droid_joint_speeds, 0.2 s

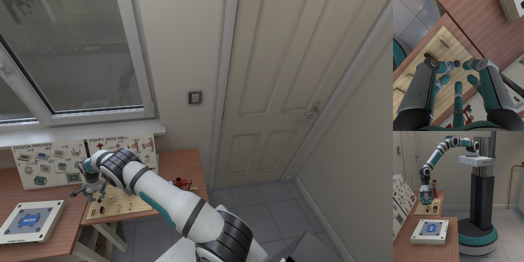R joints -20 74 55 16 42 47, 727 291 827, 8 22 -97, 79 -61 -7, 39, tips 0 -27 146, 26 -8 147, 16 23 147, -16 22 146, -26 -9 146. Torso joints 778. Base. Camera 9 136 1731, 58 -47 -67, -63 -78 0

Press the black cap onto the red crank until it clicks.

[-0.01, 0.37, -0.35, 0.00, -0.02, 0.01, 0.80, 0.000, 0.016, 0.000, -0.014, 0.002, 0.000, -0.011, -0.014, 0.000, 0.004, -0.007, 0.000, 0.000, 0.000, 0.000, 0.001, 0.000, 0.000, 0.00]
